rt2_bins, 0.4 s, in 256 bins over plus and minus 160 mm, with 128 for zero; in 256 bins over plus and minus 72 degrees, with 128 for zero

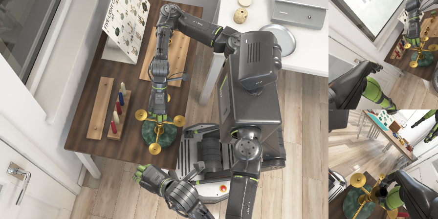R 339 10 230, 1 0 -100, 0 100 0, 25, tips 12 27 125, 24 65 125, 7 67 126, -10 41 66, -21 39 59. L 361 324 399, 0 0 -100, -76 64 0, 96, tips 15 12 123, 21 -106 124, 4 -106 125, -13 -107 122, -28 -104 102. Base. Camera 382 533 1448, -4 -41 -91, -100 -1 5

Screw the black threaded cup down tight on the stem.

0 128 129 128 128 127 100 237 131 144 121 127 121 126 127 120 124 128 128 125 129 128 126 128 128 128 128 128 128 0 128 128 128 128 128 128 128 128 128 128 128 128 128 128 128 128 128 128
